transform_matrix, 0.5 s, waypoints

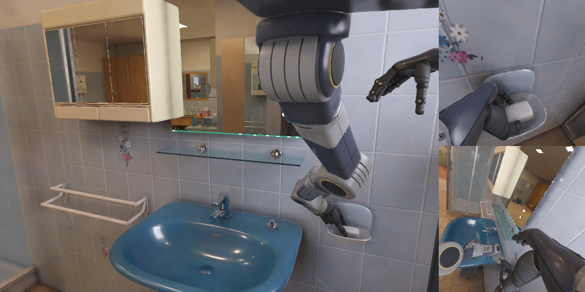R 431 36 1307, -6 32 -95, 58 79 23, 96, tips 15 -12 123, 21 106 124, 4 106 125, -13 107 122, -28 104 102. L 633 112 854, 0 -58 -82, -100 0 0, 21, tips 14 -22 124, 15 -71 125, 6 -45 63, -10 -43 56, -22 -42 51. Camera -351 149 1352, 89 40 -21, 40 -92 -2
right matrix: -0.815 0.576 -0.064 0.431 0.531 0.785 0.319 0.036 0.234 0.227 -0.945 1.307; gripper: 0.096; thumb: 0.015 -0.012 0.123; index: 0.021 0.106 0.124; middle: 0.004 0.106 0.125; ring: -0.013 0.107 0.122; little: -0.028 0.104 0.102
left matrix: -0.002 -1.000 0.001 0.633 -0.816 0.001 -0.579 0.112 0.579 -0.002 -0.816 0.854; gripper: 0.021; thumb: 0.014 -0.022 0.124; index: 0.015 -0.071 0.125; middle: 0.006 -0.045 0.063; ring: -0.010 -0.043 0.056; little: -0.022 -0.042 0.051

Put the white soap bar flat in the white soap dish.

right matrix: -0.815 0.576 -0.063 0.431 0.531 0.785 0.320 0.036 0.234 0.227 -0.945 1.307
left matrix: -0.001 -1.000 0.002 0.634 -0.816 0.000 -0.578 0.112 0.578 -0.002 -0.816 0.853; gripper: 0.027; thumb: 0.015 -0.018 0.125; index: 0.015 -0.076 0.126; middle: 0.007 -0.045 0.063; ring: -0.010 -0.044 0.056; little: -0.021 -0.042 0.051
